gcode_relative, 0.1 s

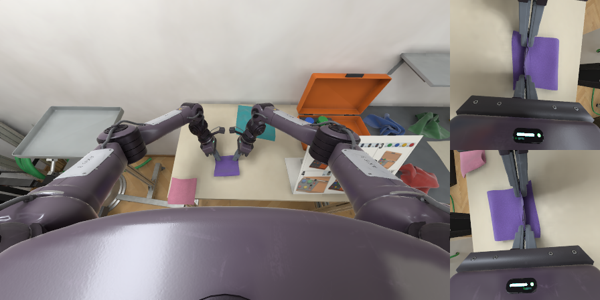R 476 -52 20, -32 41 -86, 94 -2 -35, 2. L 474 35 22, -32 -40 -86, -94 1 35, 2. Base. Head 0 60. Camera 124 0 727, 49 0 -87, 0 -100 0

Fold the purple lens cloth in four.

T1 G91 G1 X0.1 Y-0.1 Z1.4 A0.3 B0.1 C0.0 S12.4
T2 G91 G1 X0.1 Y0.4 Z0.9 A0.0 B0.0 C0.0 S17.3
